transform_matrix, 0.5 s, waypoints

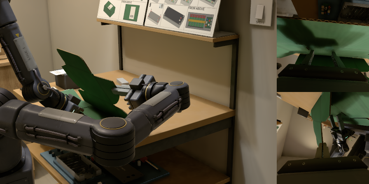R 454 -158 923, -33 94 -7, -82 -32 -48, 2. L 402 -53 798, 77 0 -63, 0 100 0, 60. Base. Camera -160 -1176 1287, 54 79 -30, 82 -57 -3
right matrix: 0.476 -0.815 -0.330 0.454 0.099 -0.323 0.941 -0.158 -0.874 -0.481 -0.073 0.923; gripper: 0.002
left matrix: -0.633 -0.001 0.774 0.402 -0.001 1.000 0.000 -0.053 -0.774 -0.001 -0.633 0.798; gripper: 0.060
base: 0.000 0.000 0.000

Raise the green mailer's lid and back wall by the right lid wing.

right matrix: 0.143 -0.958 -0.250 0.494 0.103 -0.237 0.966 -0.160 -0.984 -0.164 0.065 0.929; gripper: 0.000
left matrix: -0.643 -0.001 0.766 0.402 0.000 1.000 0.001 -0.052 -0.766 0.000 -0.643 0.794
